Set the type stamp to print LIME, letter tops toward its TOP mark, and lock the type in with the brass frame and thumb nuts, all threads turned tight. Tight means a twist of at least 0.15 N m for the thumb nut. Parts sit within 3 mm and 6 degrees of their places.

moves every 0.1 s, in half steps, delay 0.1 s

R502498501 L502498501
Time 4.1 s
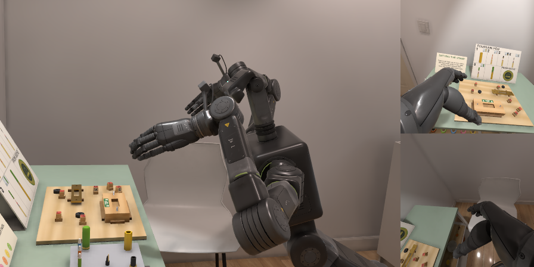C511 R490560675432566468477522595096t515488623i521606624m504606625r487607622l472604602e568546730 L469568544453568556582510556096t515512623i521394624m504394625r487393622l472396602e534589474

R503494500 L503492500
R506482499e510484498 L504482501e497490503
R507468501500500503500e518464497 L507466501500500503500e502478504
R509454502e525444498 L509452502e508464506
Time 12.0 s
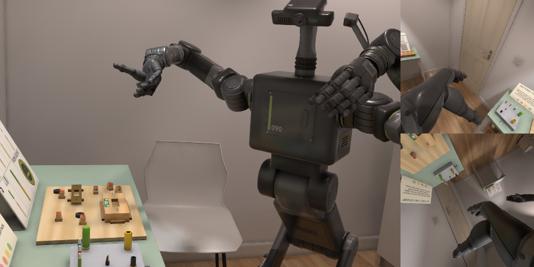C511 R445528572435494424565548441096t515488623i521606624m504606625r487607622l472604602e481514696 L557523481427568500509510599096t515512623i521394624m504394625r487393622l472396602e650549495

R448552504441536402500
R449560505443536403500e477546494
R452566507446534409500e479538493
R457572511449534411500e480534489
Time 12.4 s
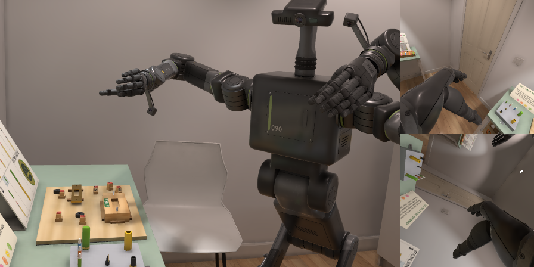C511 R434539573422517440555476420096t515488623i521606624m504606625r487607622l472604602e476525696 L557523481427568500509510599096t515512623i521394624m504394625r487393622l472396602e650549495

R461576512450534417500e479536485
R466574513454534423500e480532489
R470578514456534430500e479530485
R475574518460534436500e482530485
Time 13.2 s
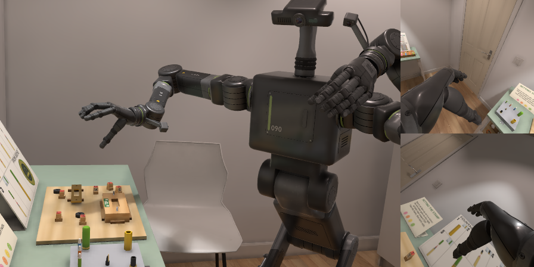C511 R423568579435557449470420448096t515488623i521606624m504606625r487607622l472604602e469537691 L557523481427568500509510599096t515512623i521394624m504394625r487393622l472396602e650549495

R495552519479524469500
R495544519482522475500
R497534516487520481500e489512491
R500528513490516484500e492512494
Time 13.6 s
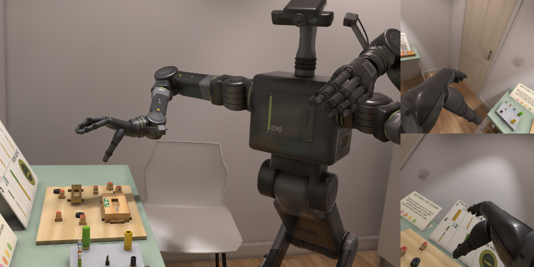C511 R421580584442564450442424471096t515488623i521606624m504606625r487607622l472604602e466538688 L557523480427568500509510599096t515512623i521394624m504394625r487393622l472396602e650549495

R501520508493510489500
R499510504495506493500
R500504503
hold
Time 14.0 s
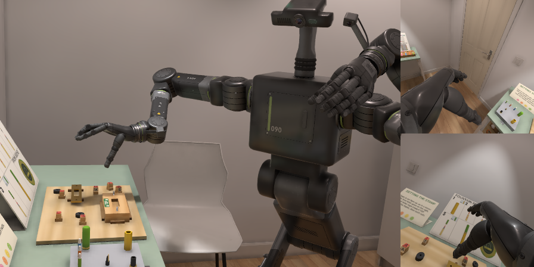C511 R421585586443566451434428480096t515488623i521606624m504606625r487607622l472604602e465540687 L557523480427568500509510599096t515512623i521394624m504394625r487393622l472396602e650549494

hold
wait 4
R501496498
hold
hold
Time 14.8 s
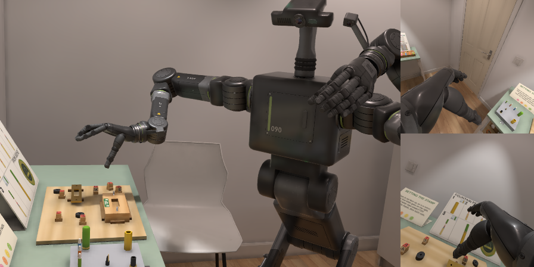C511 R421585586443566451433428480096t515488623i521606624m504606625r487607622l472604602e465540687 L557523480427568500509510599096t515512623i521394624m504394625r487393622l472396602e650549494

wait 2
Ri499500500m500490500r500497501
Ri497500500m500466493r500476499l501488505
Ri495500500m501446471r501442481l504457504
Ri495500500m502453457r502441455l507438480
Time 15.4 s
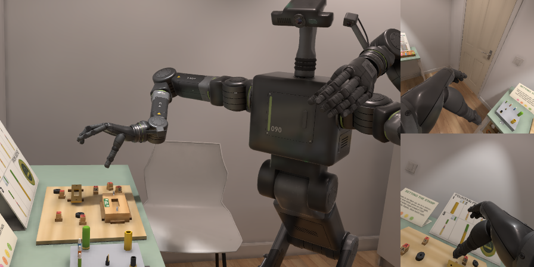C511 R421584586443566451433428480090t515488623i519606624m504580621r487589622l473596606e465540687 L557523480427568500509510599096t515512623i521394624m504394625r487393622l472396602e650549494

Rm502475463r502465451l505452456
Rm501493481r501491469l502480458
Rm500498493r501499490l501498479
Rm500500495r501500498
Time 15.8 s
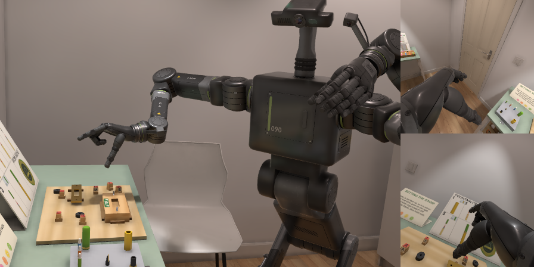C511 R421584586443566451433428480072t515488623i515605624m506544579r489540571l478538565e465540687 L557523480427568500509510599096t515512623i521394624m504394625r487393622l472396602e650549494

Rm500500496r500500498l501500498
Rr500500498
Rr500500498
Rr500500498l500501499
R502504504504504495500t500505502i500489502r500501498l500501498
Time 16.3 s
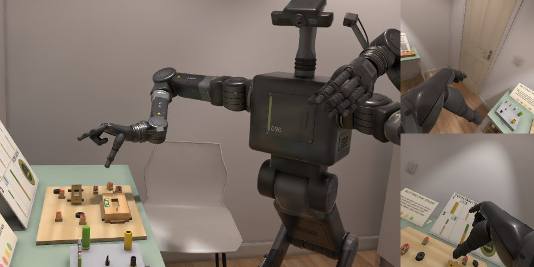C511 R421584586443566451433428480072t515488623i515605624m506544574r490540568l479538561e465540687 L557523480427568500509510599096t515512623i521394624m504394625r487393622l472396602e650549494

R509512515510512488500t500510502i500484502
R515520526519524474500t500511501i500485501
R520526535527536458500t500512500i500489500
R521532541533546441500t500510500i500489500
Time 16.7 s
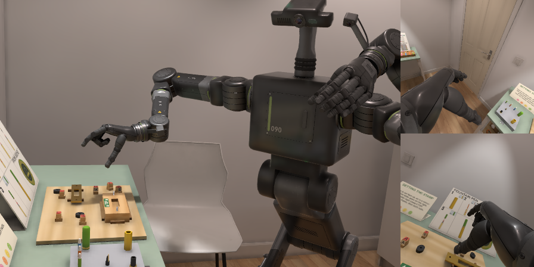C511 R422587589445573459427435482055t515497625i515590626m506544574r490540566l479539559e465540687 L557523481427568500509510599096t515512623i521394624m504394625r487393622l472396602e650549494

R520536542535552430500t500510500i500489500
R518534541530552426500t500511500i500489500
R515530536522550430500t500510500i500488500
R513526534513548443500t500509500i500494500
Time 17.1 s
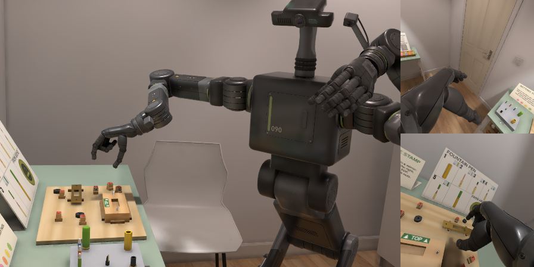C511 R427595598474596490404474499035t515510625i515576626m506544574r490540566l479539559e461540681 L557523480427568500509510599096t515512623i521394624m504394625r487393622l472396602e650549494

R514524533505548465500t500509500i500494500
R519528537503556484500t500510500
R524538543501570496500t500505499i501491498r500500499e484500476
R526546547501574498500t500501500i500499500e485502474
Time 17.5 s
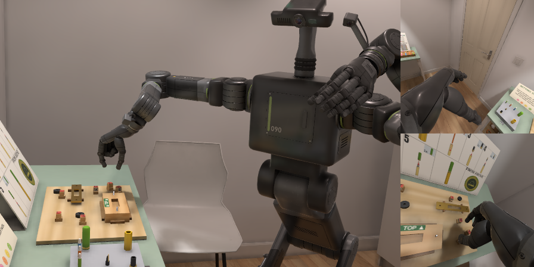C511 R430600605499600499405500531019t515522625i515568626m506544574r490540566l479539559e458541676 L557523480427568500509510599096t515512623i521394624m504394625r487393622l472396602e650549494

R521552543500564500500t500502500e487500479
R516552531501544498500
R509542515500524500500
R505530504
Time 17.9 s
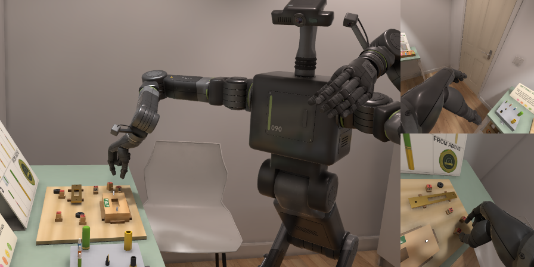C511 R434610613500600500426500567015t515525625i515567626m506544574r490540566l479539559e456541672 L557523480427568500509510599096t515512623i521394624m504394625r487393622l472396602e650549495

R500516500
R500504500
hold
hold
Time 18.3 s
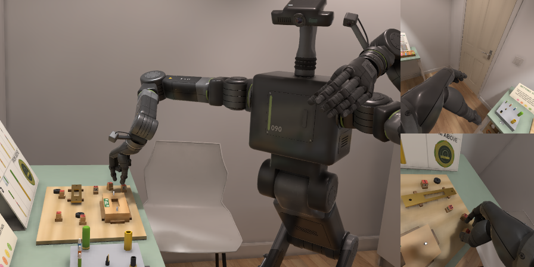C511 R435614614500600500428500570014t515526625i515567626m506544574r490540566l479539559e455542671 L557523480427568500509510599096t515512623i521394624m504394625r487393622l472396602e650549495

hold
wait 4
R505488507500510500500
R510480513500522500500
R518482525500538500500
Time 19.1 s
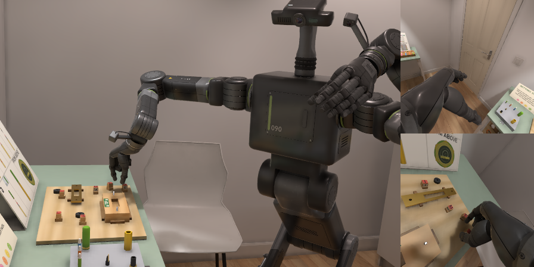C511 R435614614500600500429500571014t515526625i515567626m506544574r490540566l479539559e455542671 L557523480427568500509510599096t515512623i521394624m504394625r487393622l472396602e650549495

R523494532501548498500
R520508529503542500500
R512516517502526501500
R505516507500512500500
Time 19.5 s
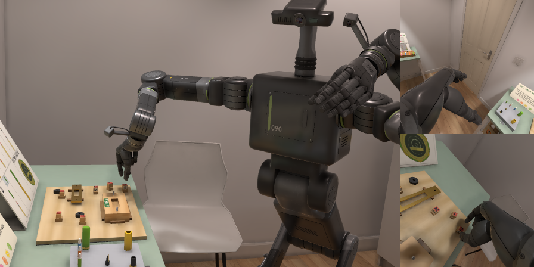C511 R438612620500600500451500587014t515526625i515567626m506544574r490540566l479539559e456541671 L557523480427568500509510599096t515512623i521394624m504394625r487393622l472396602e650549495

hold
hold
hold
R501512498
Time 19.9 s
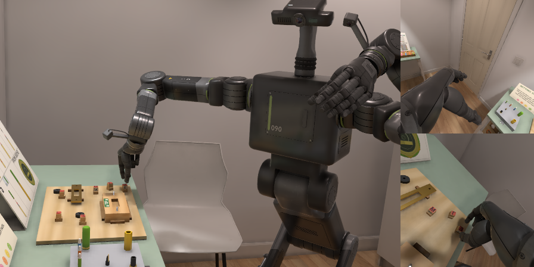C511 R439615620500600500456500590014t515526625i515567626m506544574r490540566l479539559e455542671 L557523480427568500509510599096t515512623i521394624m504394625r487393622l472396602e650549495

R501526498500498500500
R503530500
R500522500
R500512500
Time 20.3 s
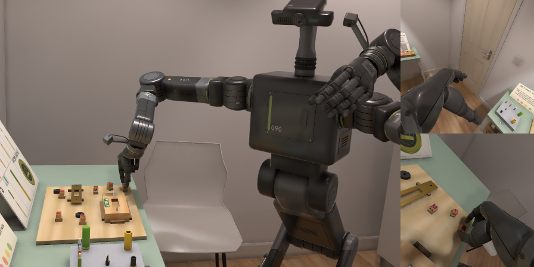C511 R439619620500600500455500589014t515526625i515567626m506544574r490540566l479539559e455543670 L557523480427568500509510599096t515512623i521394624m504394625r487393622l472396602e650549495

R500506500t500503500i500496500
Rt500506500i500494500
Ri500493500
Rt499505500i500493500
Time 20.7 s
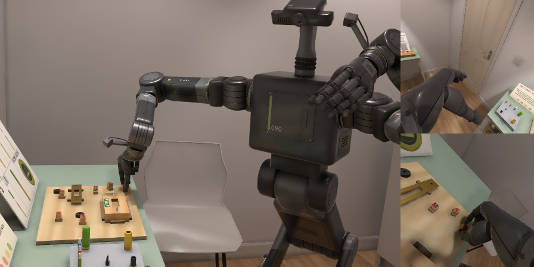C511 R439620620500600500455500589008t516530625i515563626m506544574r490540566l479539559e455543669 L557523480427568500509510599096t515512623i521394624m504394625r487393622l472396602e650549495

Rt500505500i501493500
Rt500505500i501493500
Rt500504499i501494498
Rt501508497i502490496m500500497r500500497l500501498
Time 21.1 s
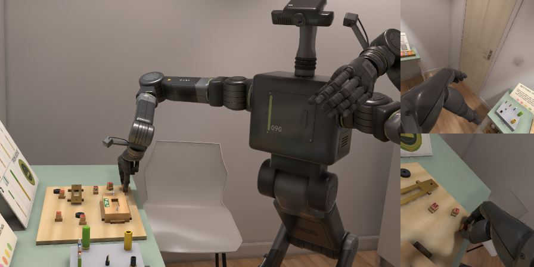C511 R439620620500600500455500589003t515533625i516558627m506544574r490540566l479539559e455543669 L557523480427568500509510599096t515512623i521394624m504394625r487393622l472396602e650549495

Rt501510496l501500497
R501494498t501513496i501489496m500500497r500500497l501500497
R501486498t501512497i501489497m500500497r500500497l501500498
R500470500500498500500m500500497r500500497l500500498
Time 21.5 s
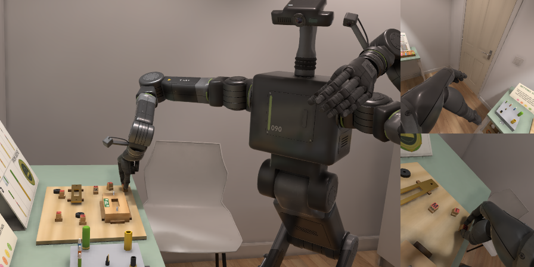C511 R439620620500600500455500589002t515533624i516557626m506544571r490540562l479539556e455543669 L557523480427568500509510599096t515512623i521394624m504394625r487393622l472396602e650549495

R501456498500496500500
R502446488500486500500i502488496m500500497r500500497l500500498
R502446473498472499500
R501458449497454497500m500500497r500501497l500501498
